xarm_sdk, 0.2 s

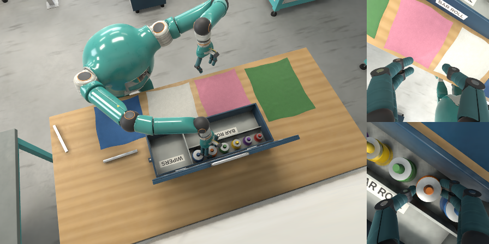R 703 31 39, 34 7 -94, 23 -97 1, 45, tips 0 -31 145, 12 31 147, -12 31 147. L 400 267 214, 19 1 -98, 0 -100 -1, 58, tips 0 38 145, 12 -37 147, -12 -37 147. Base. Camera 865 -278 1180, -30 25 -92, 67 74 -2
right.set_servo_cartesian([702.6, 31.1, 38.7, 179.2, -20.0, 13.3])
right.set_gripper_position(301)
right.move_thumb(0.0, -30.6, 145.3)
right.move_index(11.5, 31.3, 146.9)
right.move_middle(-11.5, 31.0, 146.6)
left.set_servo_cartesian([400.5, 267.4, 214.2, -179.2, -10.9, -0.2])
left.set_gripper_position(388)
left.move_thumb(0.0, 37.9, 145.2)
left.move_index(11.5, -36.9, 146.5)
left.move_middle(-11.5, -36.7, 146.7)
base.move(0.0, 0.0, 0.0)

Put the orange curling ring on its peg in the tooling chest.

right.set_servo_cartesian([702.5, 31.8, 38.8, 179.4, -20.0, 13.3])
right.set_gripper_position(324)
right.move_thumb(0.0, -33.6, 145.3)
right.move_index(11.5, 33.3, 146.9)
right.move_middle(-11.5, 33.0, 146.6)
left.set_servo_cartesian([400.2, 267.8, 214.2, -179.2, -10.9, -0.2])
left.set_gripper_position(386)
left.move_thumb(0.0, 37.6, 145.1)
left.move_index(11.5, -36.5, 146.5)
left.move_middle(-11.5, -36.2, 146.7)
base.move(0.1, 0.2, 0.0)
